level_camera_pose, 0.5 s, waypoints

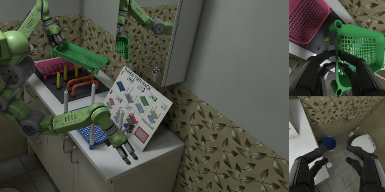R 80 1002 1049, 61 79 -7, 23 -26 -94, 49, tips 19 -32 146, 18 33 147, -18 32 147, -18 -33 147. L -382 868 1766, 39 92 4, 89 -37 -28, 0, tips 18 5 145, 18 -7 145, -18 -8 145, -18 4 145. Base. Camera 1142, 8 54 84, 99 -14 0
R520751512561579493523474406049t500500500i500500500m500500500r500500500 L404717692539592504589463472000t500500500i500500500m500500500r500500500 B500500500

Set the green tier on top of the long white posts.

L429720651546588488570455445000t500460466i500550449m500551449r500450446
